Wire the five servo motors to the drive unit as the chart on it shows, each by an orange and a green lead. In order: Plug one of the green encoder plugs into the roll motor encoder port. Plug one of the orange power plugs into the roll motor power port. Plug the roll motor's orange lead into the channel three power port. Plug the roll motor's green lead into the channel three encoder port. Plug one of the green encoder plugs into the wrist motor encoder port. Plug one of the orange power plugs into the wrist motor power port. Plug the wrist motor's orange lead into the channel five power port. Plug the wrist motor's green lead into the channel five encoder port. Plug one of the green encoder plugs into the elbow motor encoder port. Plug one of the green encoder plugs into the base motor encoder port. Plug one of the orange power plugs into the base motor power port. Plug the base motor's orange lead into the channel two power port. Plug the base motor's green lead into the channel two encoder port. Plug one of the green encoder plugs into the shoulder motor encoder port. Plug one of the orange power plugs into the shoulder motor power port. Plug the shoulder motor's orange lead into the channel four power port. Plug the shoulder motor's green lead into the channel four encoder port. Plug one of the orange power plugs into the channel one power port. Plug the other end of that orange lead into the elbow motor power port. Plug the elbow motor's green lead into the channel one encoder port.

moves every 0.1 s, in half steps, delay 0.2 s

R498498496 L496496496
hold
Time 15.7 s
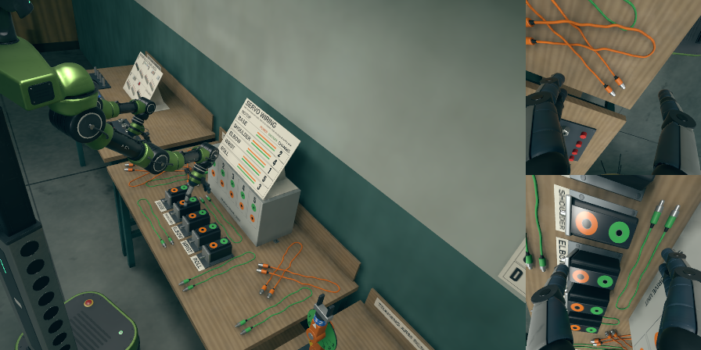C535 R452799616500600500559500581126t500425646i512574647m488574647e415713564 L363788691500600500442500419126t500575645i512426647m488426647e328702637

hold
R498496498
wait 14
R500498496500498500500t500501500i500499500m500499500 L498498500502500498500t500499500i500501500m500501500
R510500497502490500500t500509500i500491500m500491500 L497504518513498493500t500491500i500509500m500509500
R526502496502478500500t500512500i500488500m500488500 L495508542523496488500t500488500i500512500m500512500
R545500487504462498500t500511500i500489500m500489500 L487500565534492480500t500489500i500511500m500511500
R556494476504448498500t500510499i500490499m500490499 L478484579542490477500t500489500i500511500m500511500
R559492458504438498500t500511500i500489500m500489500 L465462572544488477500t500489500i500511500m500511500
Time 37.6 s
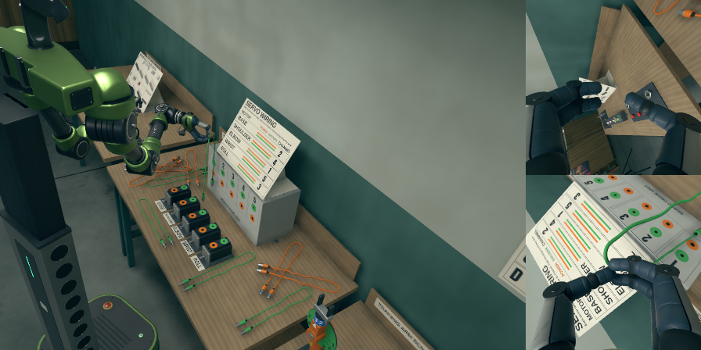C535 R462731639581557488449579535000t500494628i512503630m488504630e404720566 L360747717528550582480587454030t500524630i512478630m488478630e322734603

hold
hold
hold
hold
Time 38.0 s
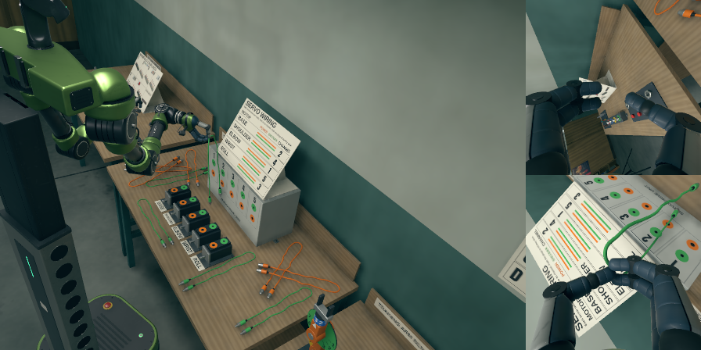C535 R462731639581557487449579535000t500494628i512503630m488504630e404720566 L360747717528550582480587454030t500524630i512478630m488478630e322734603

hold
hold
hold
hold
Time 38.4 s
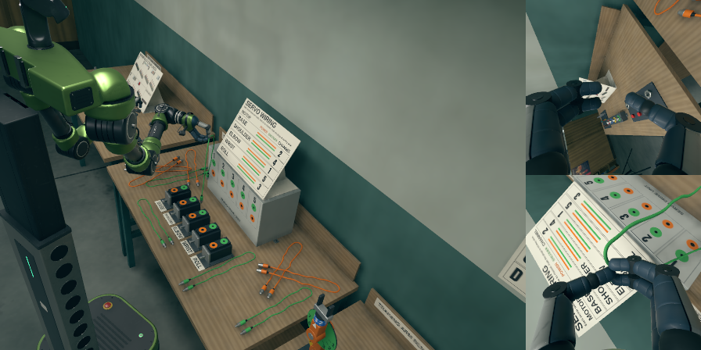C535 R462731639581557487449579535000t500494628i512503630m488504630e404720566 L360747717528550582480587454030t500524630i512478630m488478630e322734603

hold
hold
hold
hold
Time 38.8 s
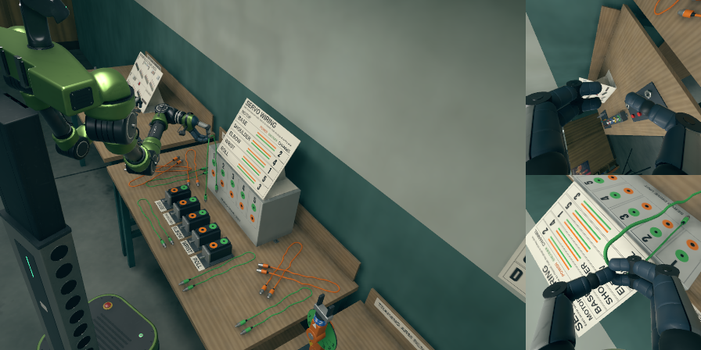C535 R462731639581557487449579535000t500494628i512503630m488504630e404720566 L360747717528550582480587454030t500524630i512478630m488478630e322734603

hold
R503484490500502500500
R507472482500502502500
R510460477502504504500
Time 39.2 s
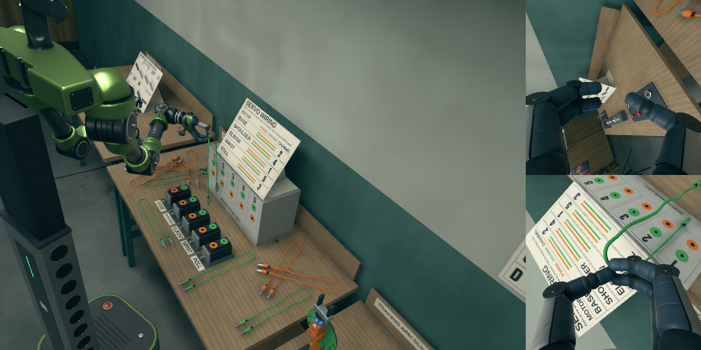C535 R462730639581557487449579535000t500494628i512503630m488504630e404720566 L360747717528550582480587454030t500524630i512478630m488478630e322734603

R512456475500504504500
R514454473500504504500
R516452469498504504500
R519452463498506504500
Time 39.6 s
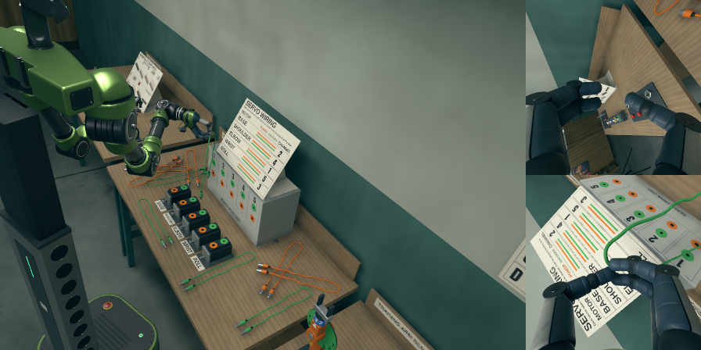C535 R464724636579559486448578536000t500494628i512503630m488504630e405721565 L360747717528550582480587454030t500524630i512478630m488478630e322734603

R521452457498506504500
R526456448498506504500
R528460440496506504500
R533466430496508504500
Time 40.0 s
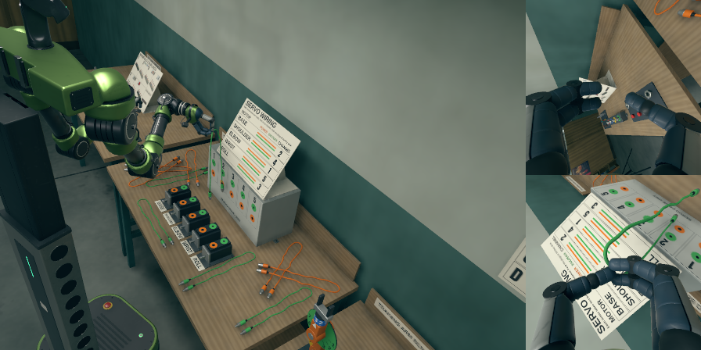C535 R467716630577561483447577536000t500494628i512503630m488504630e407721564 L360747717528550582480587454030t500524630i512478630m488478630e322734603

R538470423496510504500
R542478415494510504500
R545484409494510504500
R547488401494510504500
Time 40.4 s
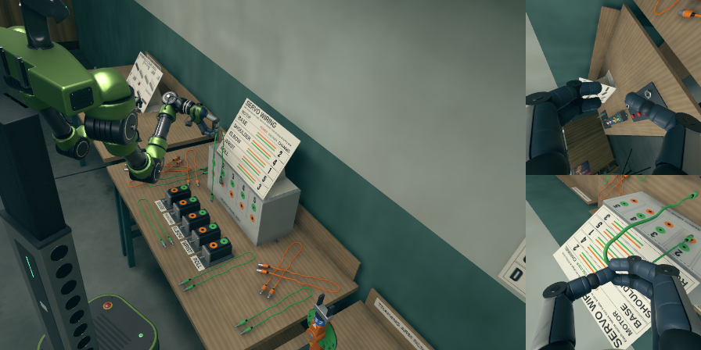C535 R473711619575563478447576537000t500494628i512503630m488504630e409724560 L360747717528550582480587454030t500524630i512478630m488478630e322734603

R550490393494512504500
R554494386492512505500
R555496380492514505500
R555498378493514508500
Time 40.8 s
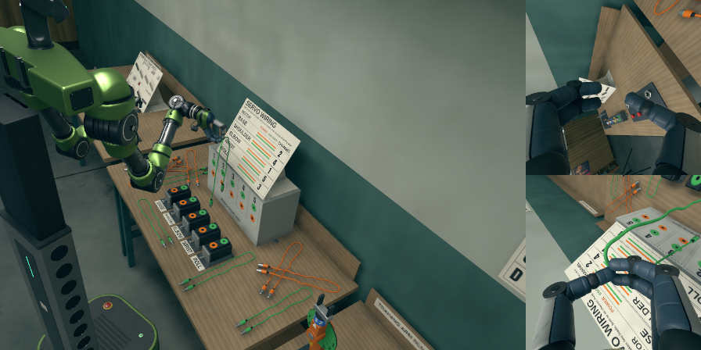C535 R481709602571564471447576537000t500494628i512503630m488504630e413728552 L360747717528550582480587454030t500524630i512478630m488478630e322734603

R555500376495514508500
R553504376495516510500
R551508373497516510500
R549512373499516510500
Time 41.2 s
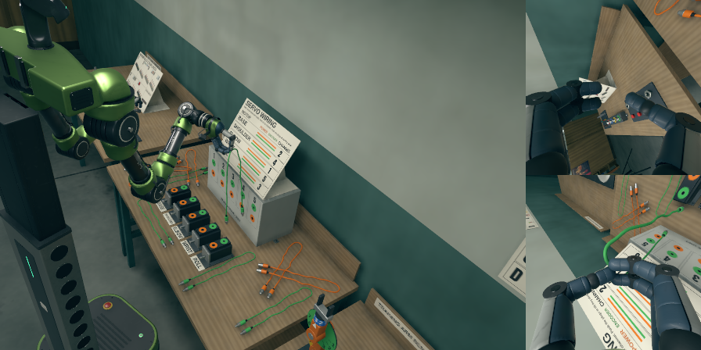C535 R491709581566566463446575539000t500494628i512503630m488504630e416732543 L360746717528550582480587454030t500524630i512478630m488478630e322734603

R549518373501516510500
R547524375503516510500
R545530377505518510500
R543540381507518513500
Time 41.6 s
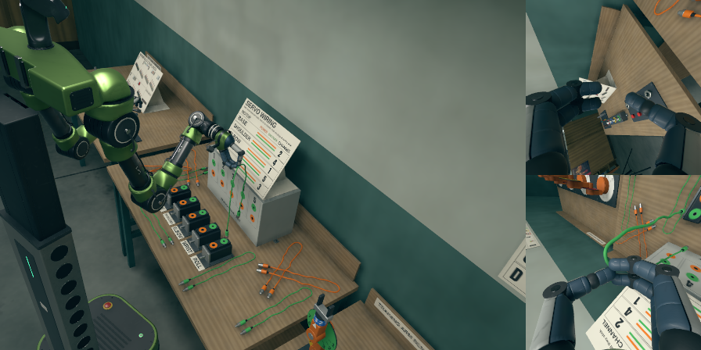C535 R500712559557570457445571544000t500494628i512503630m488504630e418735534 L360746717528550582480587454030t500524630i512478630m488478630e322734603

R543550383509520515500
R542562389513520515500
R538570392515522515500
R530578396517524515500
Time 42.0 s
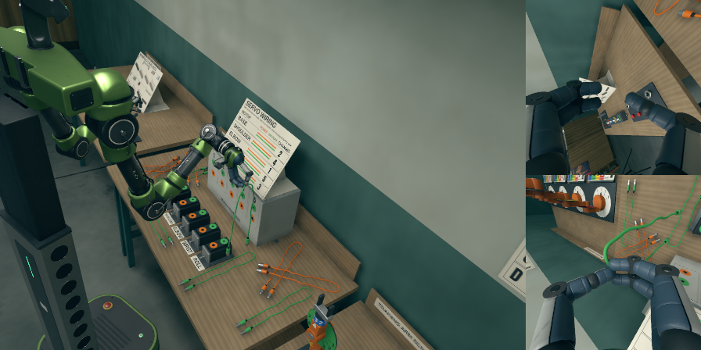C535 R508719539546576455445565553000t500494628i512503630m488504630e420736525 L360746717528550582480587454030t500524630i512478630m488478630e322734603

R521582399519526515500
R507582400523528516500
R493580399525530516500
R479574402525530514500
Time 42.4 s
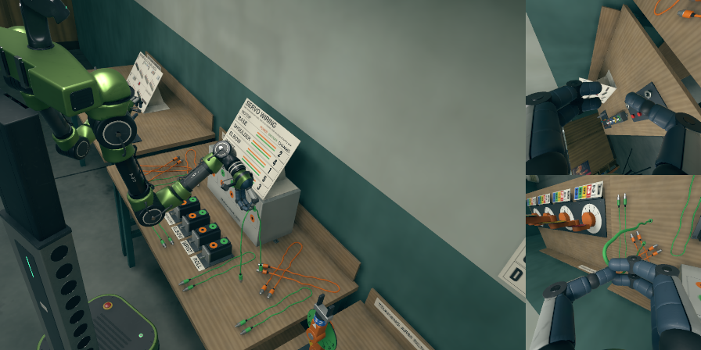C535 R513733521532585458448553567000t500494628i512503630m488504630e421737519 L361746717528550582480587454030t500524630i512478630m488478630e322734603

R473566406523528514500t500518485
R469562407521526512500
R467560407521524510500
R467560407520522507500
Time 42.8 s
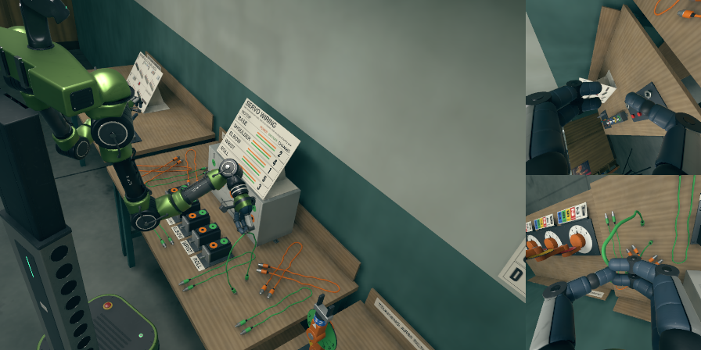C535 R510746504517593467457538582000t500494628i512503630m488504630e419738514 L361746717528549582480587455030t500524630i512478630m488478630e322734603

R467562407518520507500
R469564407516518507500
R471566410514516505500
R470566412514514503500
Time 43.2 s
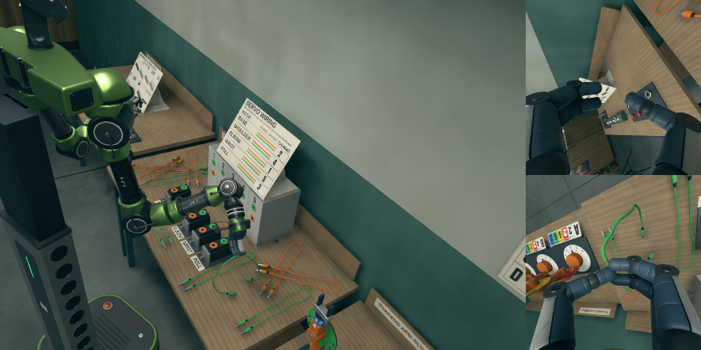C535 R505757489509597476467525591000t500494628i512503630m488504630e414739510 L361746717528549582480587455030t500524630i512478630m488478630e322734603

R472568414514514503500
R472572416514514503500
R474576418512516503500
R474580422512516503500
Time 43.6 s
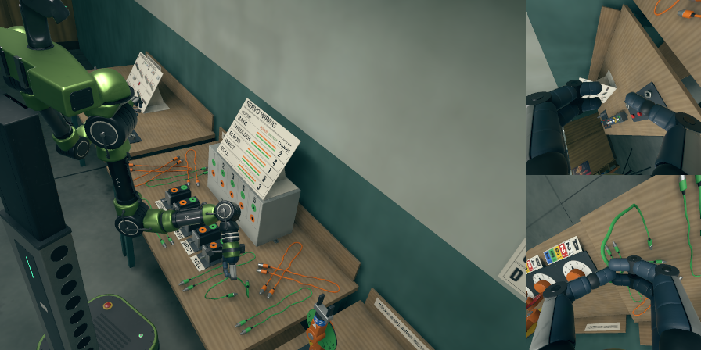C535 R500770474504599484475516595000t500494628i512503630m488504630e410739508 L361746717528549582480587455030t500524630i512478630m488478630e323734603

R475584426512516501500
R475588430512518501500
R477590436510518501500
R480588444508518501500i500485489
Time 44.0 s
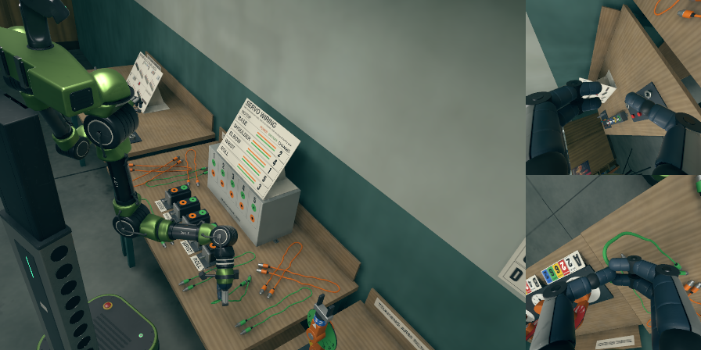C535 R496784461501600492484508598000t500494628i512503630m488504630e410739506 L361746717528550582480587455030t500524630i512478630m488478630e323734603

R483586453506516500500
R485582461504516500500
R488580467504516498500
R488580471502516498500
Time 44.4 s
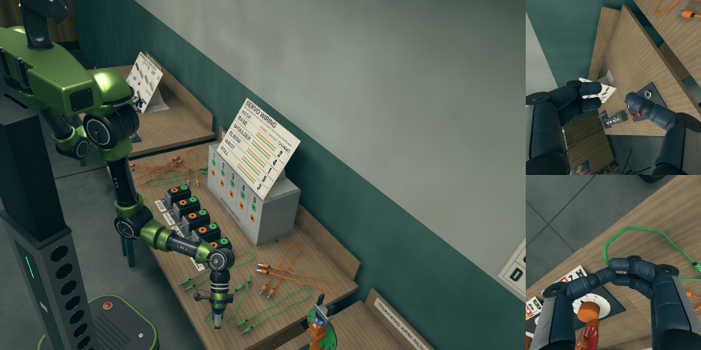C535 R493800451500600497494503600000t500494628i512503631m488504630e412739504 L361746717528550582480587455030t500524630i512478630m488478630e323734603

R490578473502516500500
R492572477502514500500
R491562481502512500500
R493540487
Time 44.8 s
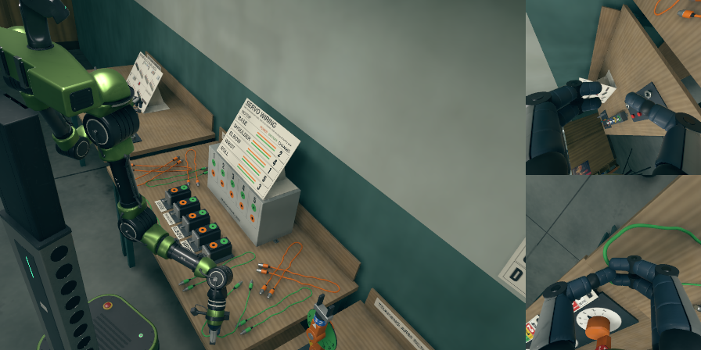C535 R492814446500600499504501600000t500495628i512503631m488504630e416738501 L361746717528550582480587454030t500524630i512478630m488478630e323734603

hold
R498504498
hold
hold
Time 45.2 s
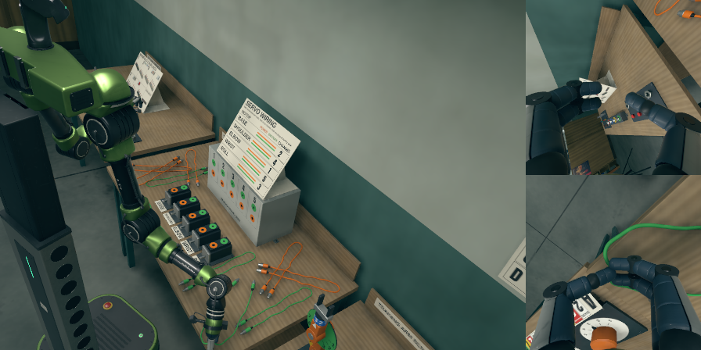C535 R491821444500600500508500600000t500495628i512503631m488504630e419738499 L361746717528549582480587455030t500524630i512478630m488478630e323734603

hold
hold
hold
hold
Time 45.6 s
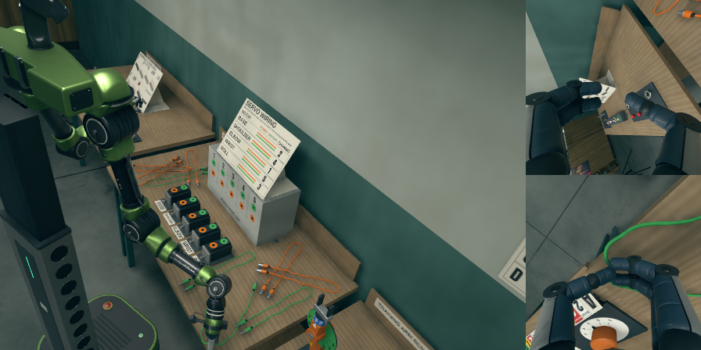C535 R491821444500600500508500600000t500495628i512503631m488504630e419738499 L361746717528550582480587455030t500524630i512478630m488478630e323734603

R498498502
hold
hold
hold
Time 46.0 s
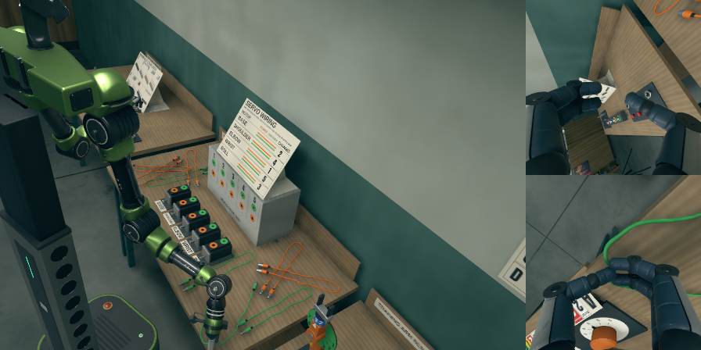C535 R491821445500600500508500600000t500495628i512503631m488504630e419738499 L361746717528550582480587455030t500524630i512478630m488478630e323734603

R498500498
hold
hold
hold
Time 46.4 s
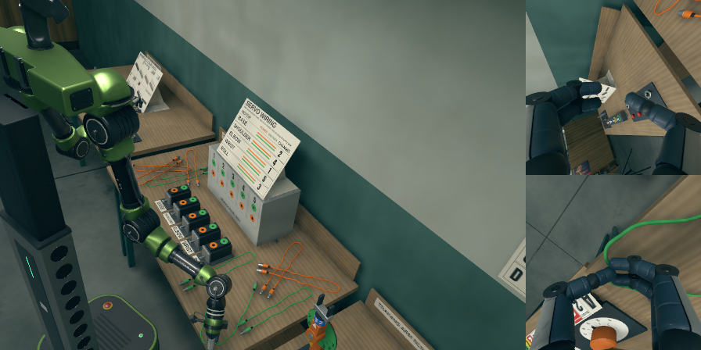C535 R491821445500600500508500600000t500495628i512503631m488504630e419738499 L361746717528550582480587455030t500524630i512478630m488478630e323734603

hold
hold
hold
hold
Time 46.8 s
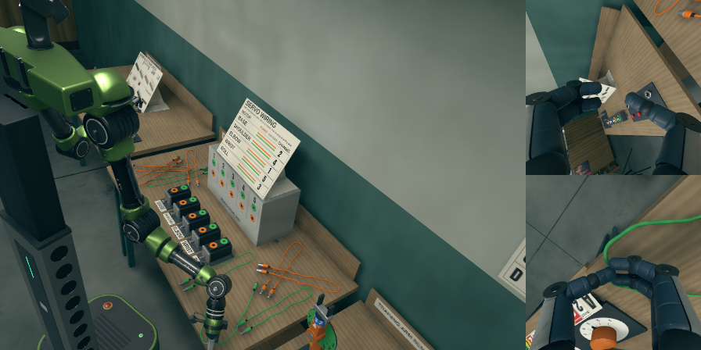C535 R491821445500600500508500600000t500495628i512503631m488504630e419738499 L361746717528550582480587455030t500524630i512478630m488478630e323734603

hold
hold
hold
hold
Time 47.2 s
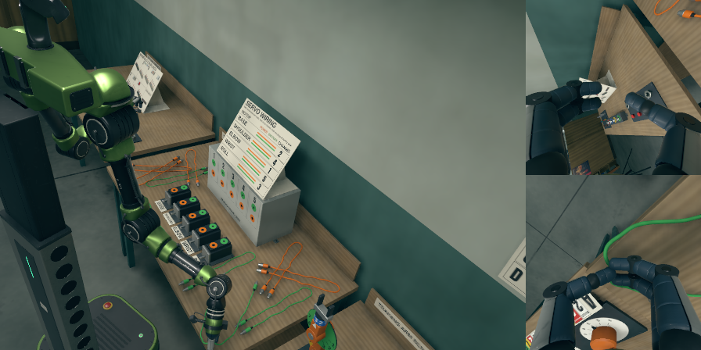C535 R491821445500600500508500600000t500495628i512503631m488504630e419738499 L361746717528550582480587455030t500524630i512478630m488478630e323734603

hold
hold
hold
hold
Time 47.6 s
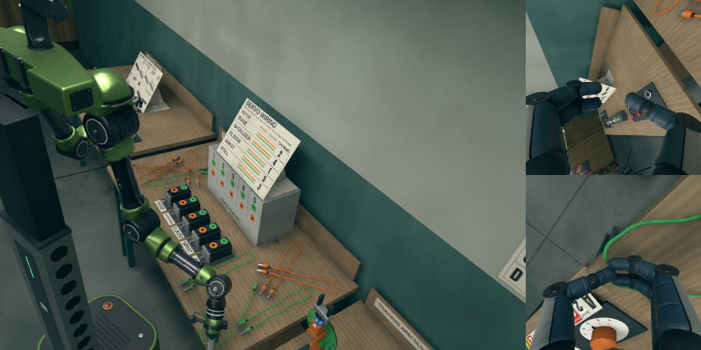C535 R491821445500600500508500600000t500495628i512503631m488504630e419738499 L361746717528550582480587455030t500524630i512478630m488478630e323734603

hold
hold
Rt500515490i500489493m500488493
Rt500499508i500505508m500505509
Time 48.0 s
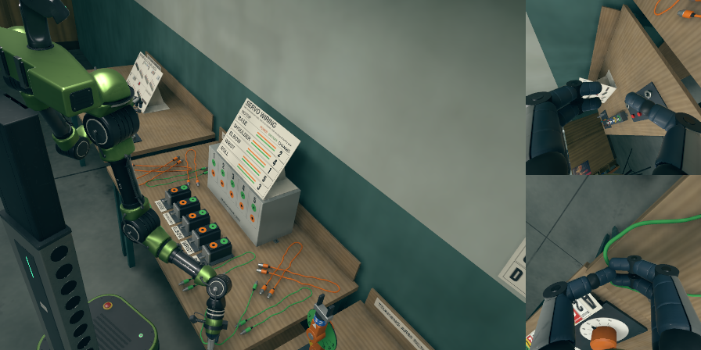C535 R491821445500600500508500600000t500495628i512503631m488504630e419738499 L361746717528550582480587455030t500524630i512478630m488478630e323734603

Rt500468522i500540520m500541521
Rt500434518i500568514m500564517
Rt500436510m500556508
Rt500457497i500534497m500536497
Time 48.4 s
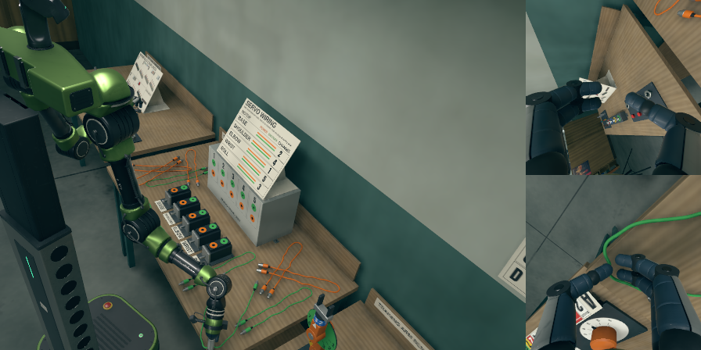C535 R491821445500600500508500600023t500481643i512522647m488522647e419738499 L361746717528550582480587455030t500524630i512478630m488478630e323734603

Rt500483495i500515496m500517495
hold
hold
Rt500499500
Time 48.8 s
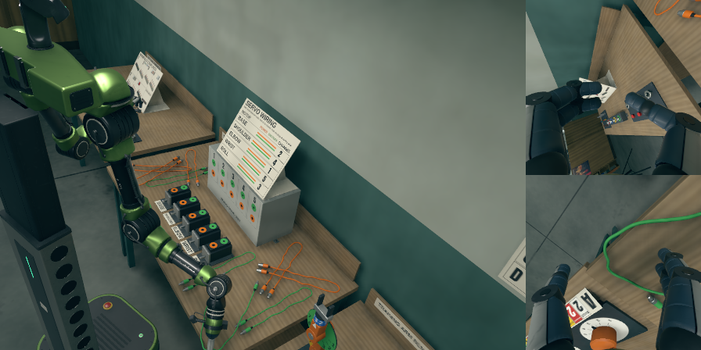C535 R491821445500600500508500600126t500426646i512571648m488571648e419738499 L361746717528550582480587455030t500524630i512478630m488478630e323734603

hold
hold
hold
R498470500t500507500i500494500m500493500
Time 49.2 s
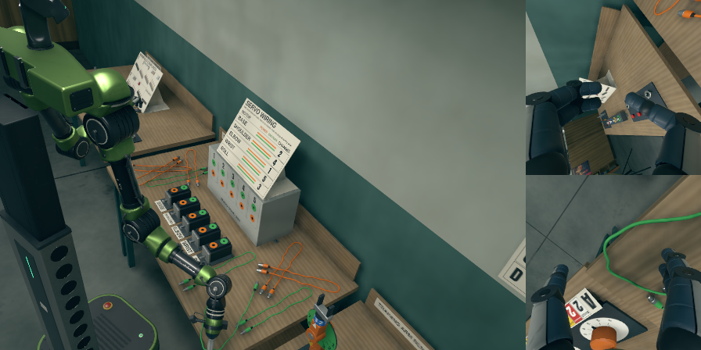C535 R491821445500600500508500600126t500425645i512574647m488573647e419738499 L361746717528550582480587455030t500524630i512478630m488478630e323734603

R498442502500502498500t500512500i500488500m500488500
R497424508502508496500t500511500m500488500
R497426520505518492500t500511499i500490499m500489499
R499454538507536484500t500511500i500490500m500489500
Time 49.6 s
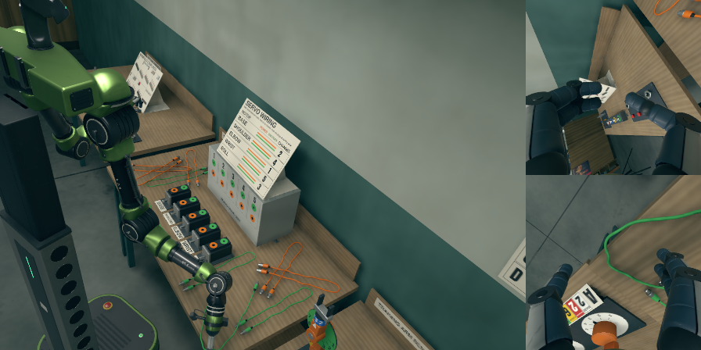C535 R491815445500600500509500600114t500433646i512565647m488564647e418738500 L361746717528549582480587455030t500524630i512478630m488478630e323734603

R500486554512554479500t500511500i500489500m500488500
R499512566514566475500t500512500i500489500m500487500
R499520570516572473500t500511498i500489499m500488496
R495520574518574475500t500511494i500489495m500488491
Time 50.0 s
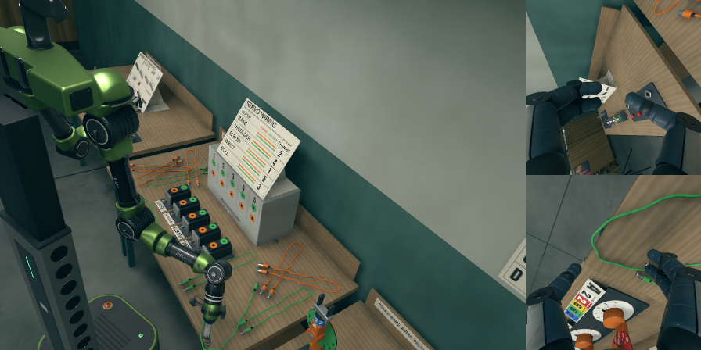C535 R491808452511599503531494595089t500446646i512553647m488551647e414739502 L361746717528549582480587455030t500524630i512478630m488478630e323734603

R492514576520574477500t500512488i500488490m500487485
R486510577522574480500t500513486i500487485m500489488
R484504577521576482500t500512489i500489488m500490492
R479500575523576486500t500511494i500490493m500491497
